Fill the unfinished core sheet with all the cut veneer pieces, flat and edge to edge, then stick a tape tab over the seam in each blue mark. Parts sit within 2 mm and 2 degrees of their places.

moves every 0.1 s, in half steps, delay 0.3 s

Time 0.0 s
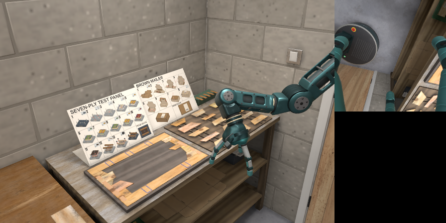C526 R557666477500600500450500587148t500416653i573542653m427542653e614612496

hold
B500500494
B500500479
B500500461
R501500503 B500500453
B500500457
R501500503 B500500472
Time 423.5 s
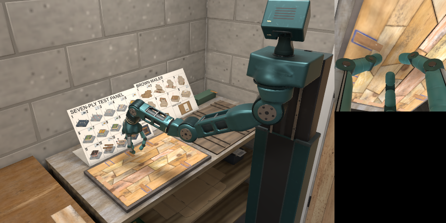C526 R452699552507599493569490429034t500475652i522513653m478513653e518652514

B461500501
B452500501
B444500501
B438500501
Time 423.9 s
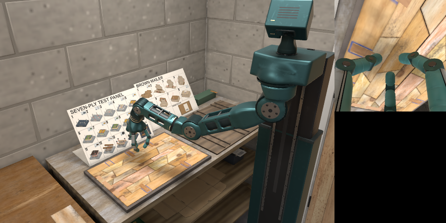C526 R460699560508599493569490429034t500475652i522513653m478513653e526652522

B435500501
B433500501
B433500501
B434500501
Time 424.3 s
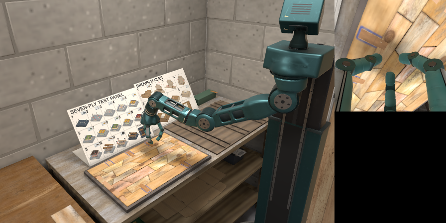C526 R475699576508599493569490429034t500475652i522513653m478513653e539652535

B438500501
B443500501
B449500501
B457500501
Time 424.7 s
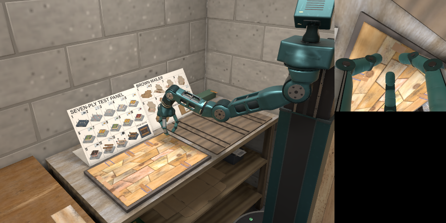C526 R498699599507599493570490429034t500475652i522513653m478513653e563652561

B467500500
B478500500
B489500500
hold
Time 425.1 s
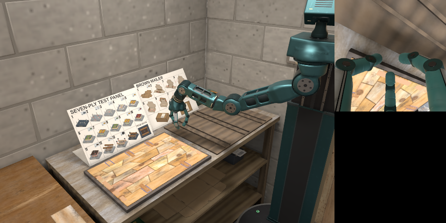C526 R511699613507599492570490429034t500475652i522513653m478513653e576652575

hold
hold
hold
hold
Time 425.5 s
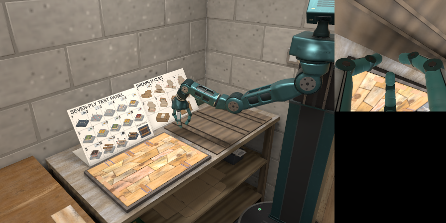C526 R512699615507599493570490429034t500475652i522513653m478513653e578652577

hold
hold
R498500499502500501500
R487498500506502505500
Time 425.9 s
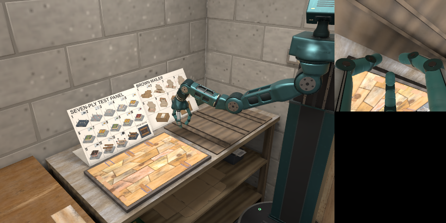C526 R512699615507599493570490429034t500475652i522513653m478513653e578652577

R471496499512506511500
R452496493523508521500
R432492488531510532500
R418484476534506540500
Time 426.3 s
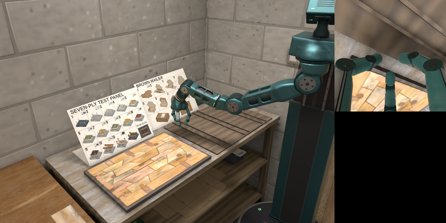C526 R509699615503600497569496427034t500475652i522513653m478513653e577653575

R414476467534502542500
R418468454534496544500
R422462442531490545500
R429462432526484542500
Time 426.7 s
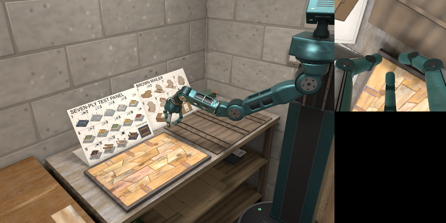C526 R492696611477595521562531427034t500475652i522513653m478513653e577659565

R437460425523480539500
R445460415520478535500
R453464408517476533500
R460466403514472530500
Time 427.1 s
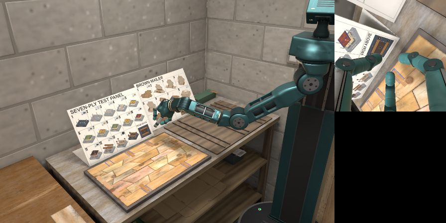C526 R475686597447577534554562443034t500475652i522513653m478513653e579665555

R468470400513470527500
R474474397512470524500
R481478392511468522500
R490482389509468518500
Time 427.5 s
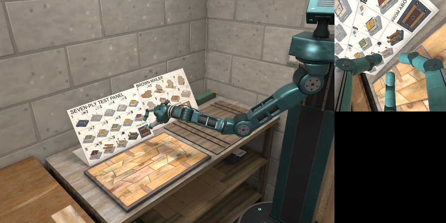C526 R466678576425559529547579461034t500475652i522513653m478513653e582669547

R494488389508466515500
R500494390508466511500
R506498388509466509500
R513504387507466508500
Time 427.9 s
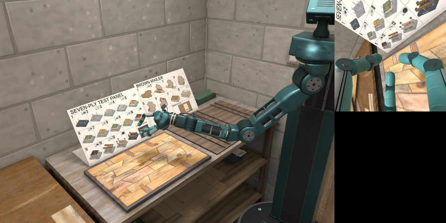C526 R463675555414548516544587476034t500475652i522513653m478513653e585672543

R519508388506466505500
R524510391507466504500
R529508391507466504500
R534510394506464505500
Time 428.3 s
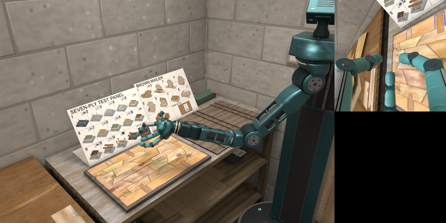C526 R464674530409542496542590492034t500475652i522513653m478513653e588676538

R538512396506464505500
R543514398507466504500
R549516399507466504500
R554522404506466501500
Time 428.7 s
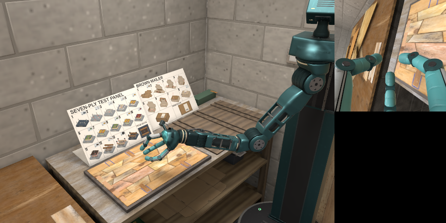C526 R472677503412539472538592510034t500475652i522513653m478513653e594680533

R556528408508466497500
R556530416509468496500
R554532429507472495500
R542526449505480494500
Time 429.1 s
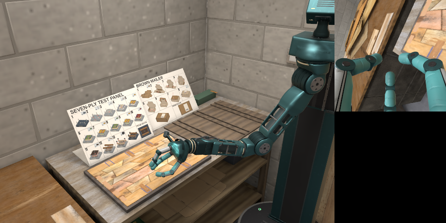C526 R482681484420540456534592522034t500475652i522513653m478513653e597682530

R527520469505488496500
R514512485
hold
R499500502500498500500
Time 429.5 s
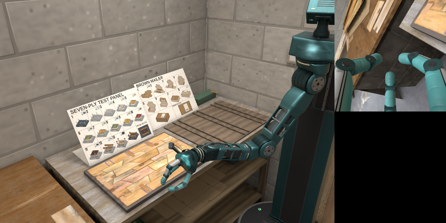C526 R493687470430546445532589533034t500475652i522513653m478513653e601684528

hold
hold
hold
B500500497
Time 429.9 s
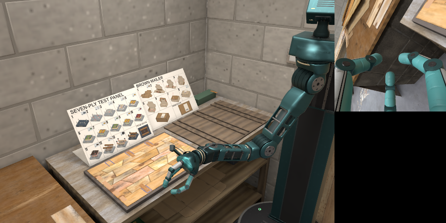C526 R494688469431546444532588534034t500475652i522513653m478513653e602684528

B500500491
B500500483
B500500477
R499500502 B500500471
B500500464
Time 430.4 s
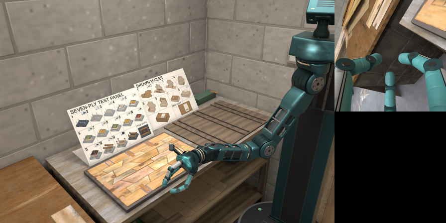C526 R493688472430546445532588534034t500475652i522513653m478513653e601684529

B500500458
R499500502 B500500453
B500500448
B500500442
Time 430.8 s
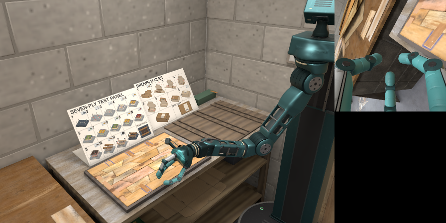C526 R486688485426546451535588531034t500475652i522513653m478513653e599684533

B500500437
R499498502 B500500432
B500500429
B500500427
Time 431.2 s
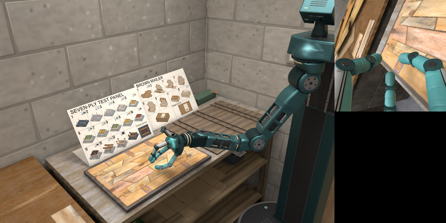C526 R477688513420546463539588525034t500475652i522513653m478513653e596684543

B500500423
R502500501500502500500 B500500420
B500500417
B500500416
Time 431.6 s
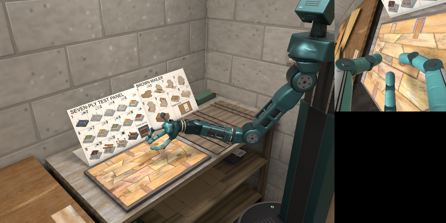C526 R472688558413546483544588515034t500475652i522513653m478513653e595684561

R500500500 B500500415
B500500415
B500500414
B500500414
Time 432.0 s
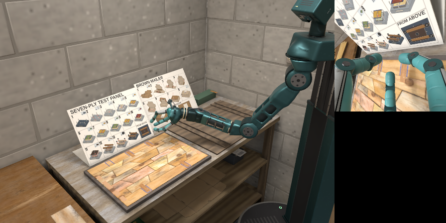C526 R477688598411546503547588505034t500475652i522513653m478513653e597684572

B500500416
B500500418
B500500420
B500500422
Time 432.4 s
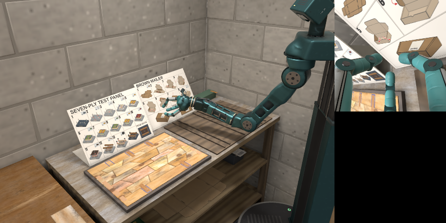C526 R496688649416546528546588491034t500475652i522513653m478513653e605684591

B500500426
B500500430
R498500499 B500500434
B500500438
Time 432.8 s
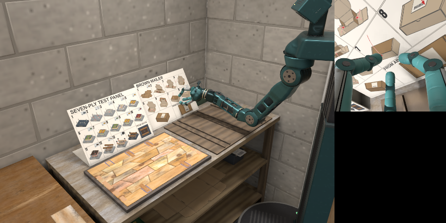C526 R519688681424546545543588482034t500475652i522513653m478513653e612684600

B500500443
B500500447
B500500453
R499500497 B500500460
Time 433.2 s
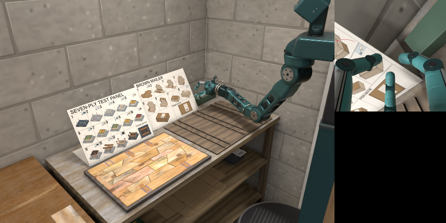C526 R550688709436546561538588473034t500475652i522513653m478513653e624684610

B500500465
B500500471
B500500478
R498498499 B500500485
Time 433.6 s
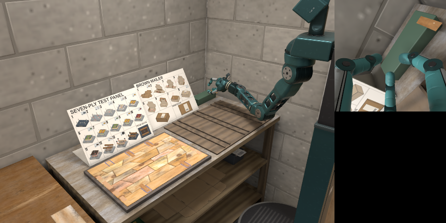C526 R571688722444546569534588468034t500475652i522513653m478513653e631684614

R496498498500498500500 B500500491
hold
R499500502
hold
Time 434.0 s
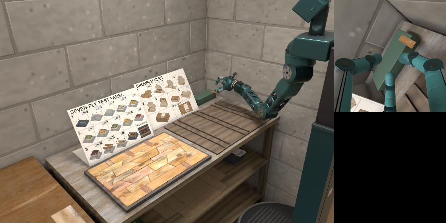C526 R581688726449546572532588466034t500475652i522513653m478513653e633684615

R500500500
hold
hold
R492500494500498500500
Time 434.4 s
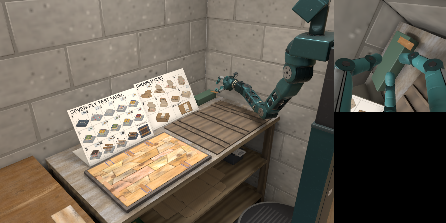C526 R582688727448546572532588466034t500475652i522513653m478513653e634684616

R480502485500496500500
R466510474500492500500
R456522464498490499500
R449536460493490496500
R447546464490490497500
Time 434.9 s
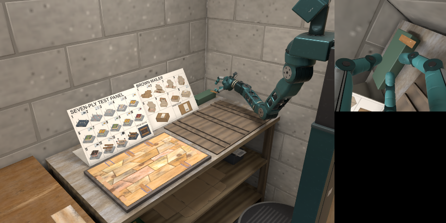C526 R580688725447546571533588466034t500475652i522513653m478513653e633684615

R450548474488490496500
R456550484487490495500
R469538495488494496500
R480528499490496497500
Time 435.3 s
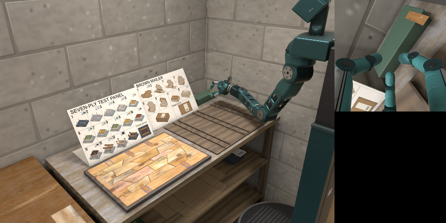C526 R568697716443551564537586465034t500475652i522513653m478513653e630686612

R491514500
hold
hold
hold
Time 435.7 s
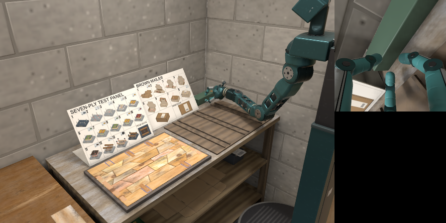C526 R562705715441557557541582460034t500475652i522513653m478513653e628684614

R495502504
R490504511
R486506515
R484506519
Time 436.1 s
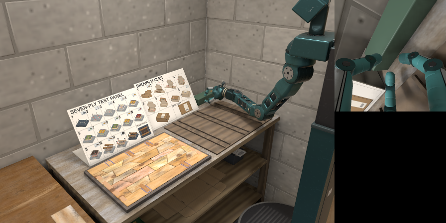C526 R561705715441557557541582460034t500475652i522513653m478513653e627683614

R482504518
R482500518
R485500517500504500500
R485498517500506500500
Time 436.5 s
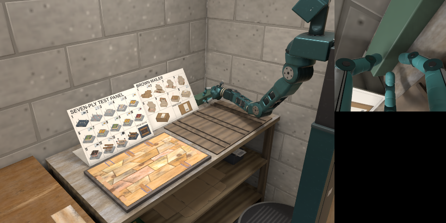C526 R558706719441557557541582460034t500475652i522513653m478513653e625680619

R484500519500508500500
R481500524500510500500
R480500526503510499500
R480498526503510499500m502499500
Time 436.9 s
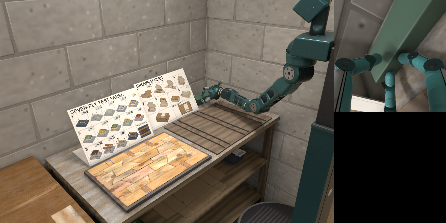C526 R555706722443558559539582458034t500475652i522512652m477513653e622677622

R481496524500508500500
R484496523500508500500i503502502
R487498520
R490498515502504501500
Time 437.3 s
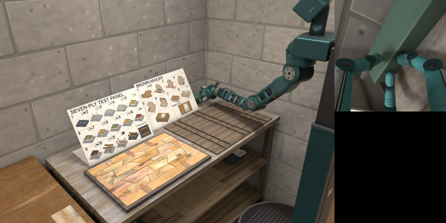C526 R552706726448558563537582455033t500475652i520512651m478513653e617672625

Ri504502503
hold
R501498498i504502503
R507498490i505503503
